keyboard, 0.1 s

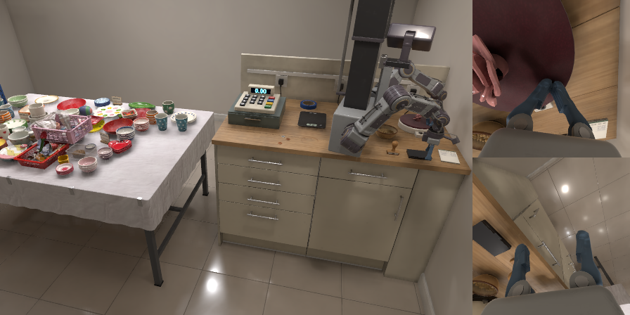R 886 813 1350, 0 100 0, -45 0 -89, 72. L 1132 884 1806, 0 100 0, 62 0 -79, 0. Base. Camera 1084, 0 52 85, 100 0 0

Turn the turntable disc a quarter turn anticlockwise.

L> d4 w3 q5
